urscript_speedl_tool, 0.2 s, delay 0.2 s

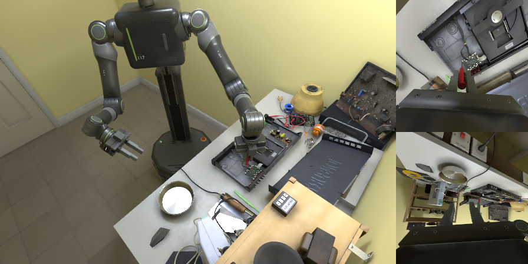R -304 654 528, 79 51 -33, 27 19 94, 35. L 145 717 527, 0 100 0, 100 0 8, 16. Camera 846, -6 72 69, 100 9 0

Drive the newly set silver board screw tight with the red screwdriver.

speedl(in_tool([0.000, 0.000, 0.000, 0.00, 0.00, 0.00]), a=5) # right
rq_move(174) # right
speedl(in_tool([0.003, -0.004, 0.001, -0.02, 0.03, 2.18]), a=5) # left
rq_move(254) # left
